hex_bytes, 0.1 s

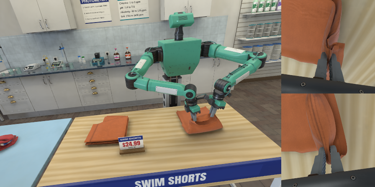R 298 599 790, 19 98 3, 17 0 -98, 11. L 423 597 820, -21 98 -3, 18 1 -98, 7. Base. Camera 741, -4 44 90, 100 8 0

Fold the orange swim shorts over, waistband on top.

8167997A8800800800F377EC79C7A8800800800F47800800800
